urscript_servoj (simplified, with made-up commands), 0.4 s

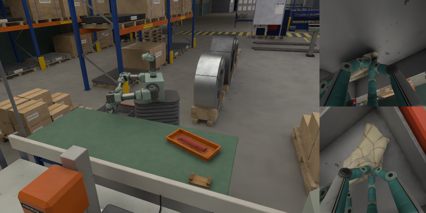R joints 85 39 -107 122 -155 101 57, 466 -200 754, 31 -16 -94, -95 -3 -30, 4, tips 0 -13 144, 0 1 145, -14 5 144. L joints 87 3 -107 90 -135 75 135, 520 -100 755, 31 -17 -94, 49 87 1, 2, tips 0 0 145, 11 -10 144, -9 -7 143. Torso joints 266. Base. Camera 102 2004 1814, -6 -90 -43, -100 8 -3
right: servoj([1.4825, 0.6823, -1.8651, 2.1337, -2.6996, 1.7705, 1.0005])
right: rq_move(249)
right: set_thumb([0.000, -0.013, 0.144])
right: set_index([0.000, 0.001, 0.145])
right: set_middle([-0.014, 0.005, 0.144])
left: servoj([1.5131, 0.0475, -1.8653, 1.5740, -2.3545, 1.3122, 2.3624])
left: rq_move(252)
left: set_thumb([0.000, 0.000, 0.145])
left: set_index([0.011, -0.010, 0.144])
left: set_middle([-0.009, -0.007, 0.143])
set_torso([0.266])
set_base([0.000, 0.000, 0.0000])

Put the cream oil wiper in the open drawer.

right: servoj([1.3751, 0.6070, -1.9324, 2.2050, -2.8589, 1.8249, 1.1579])
right: rq_move(216)
right: set_thumb([0.000, 0.008, 0.131])
right: set_index([-0.027, -0.016, 0.117])
right: set_middle([0.016, -0.009, 0.123])
left: servoj([1.4369, 0.1041, -1.9297, 1.7378, -2.5165, 1.3256, 2.5096])
left: rq_move(219)
left: set_thumb([0.000, -0.022, 0.128])
left: set_index([-0.015, 0.009, 0.123])
left: set_middle([0.013, 0.008, 0.124])
set_base([0.000, 0.000, -0.0004])
